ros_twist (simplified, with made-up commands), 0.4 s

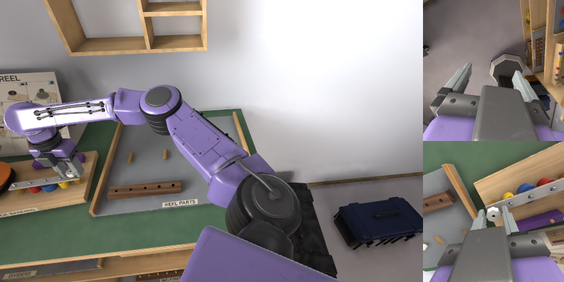R 637 -260 885, 0 0 -100, 92 40 0, 38. L 429 276 949, 0 0 -100, 0 -100 0, 94. Base. Head -67 44. Camera 82 -76 1394, 28 -66 -70, -92 -39 0

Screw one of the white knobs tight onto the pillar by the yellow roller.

right_twist: {linear: {x: 0.002, y: 0.004, z: -0.001}, angular: {x: 0.00, y: 0.01, z: 2.08}}
right_gripper: {position: 0.038}
left_twist: {linear: {x: 0.000, y: 0.000, z: 0.000}, angular: {x: 0.00, y: 0.00, z: 0.00}}
left_gripper: {position: 0.094}
cmd_vel: {linear: {x: 0.000, y: 0.000}, angular: {z: 0.000}}
head: {pan: 0.00, tilt: 0.00}
